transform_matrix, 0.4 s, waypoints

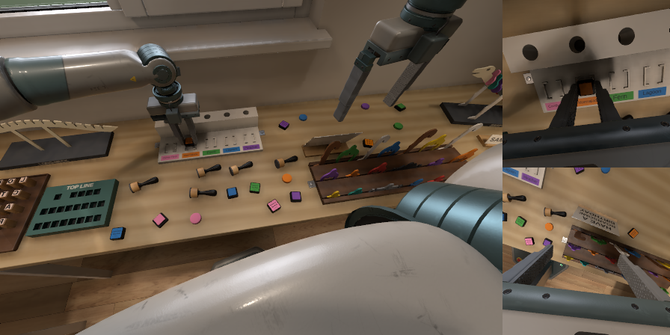R 348 -390 254, 0 0 -100, 0 -100 0, 128. L 589 24 43, 1 0 -100, -21 -98 0, 32. Base. Camera 119 -26 548, 49 -19 -85, -35 -94 0
right matrix: 1.000 0.000 -0.002 0.348 0.000 -1.000 0.002 -0.390 -0.002 -0.002 -1.000 0.254; gripper: 0.128
left matrix: 0.977 -0.215 0.007 0.589 -0.215 -0.977 0.002 0.024 0.007 -0.003 -1.000 0.043; gripper: 0.032
base: 0.000 0.000 0.000

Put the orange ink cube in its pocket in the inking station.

right matrix: 1.000 0.000 -0.001 0.348 0.000 -1.000 0.001 -0.389 -0.001 -0.001 -1.000 0.254
left matrix: 0.978 -0.208 0.005 0.588 -0.208 -0.978 0.002 0.024 0.005 -0.003 -1.000 0.036; gripper: 0.027
